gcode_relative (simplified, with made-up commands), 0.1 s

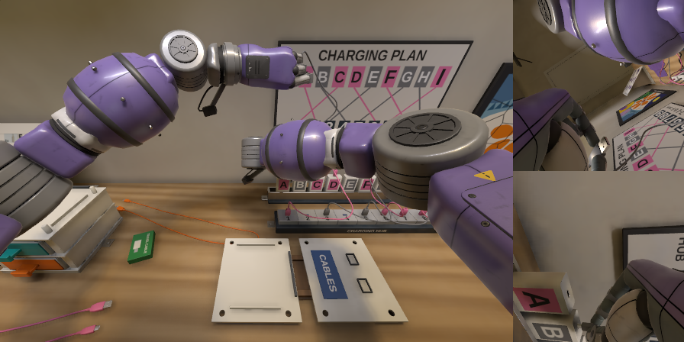R 701 -142 123, 7 -78 -62, 99 -1 12, 0, tips 15 39 124, 16 55 125, 6 46 63, -10 43 55. L 639 -86 400, 79 -61 -5, 61 79 -1, 4, tips 17 -33 107, 18 -59 107, 7 -45 63, -10 -43 57. Base. Head 0 33. Camera 200 0 440, 84 0 -54, 0 -100 0

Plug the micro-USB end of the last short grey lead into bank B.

T2 G91 G1 X0.0 Y0.0 Z0.0 A0.0 B0.0 C0.0 S0.0
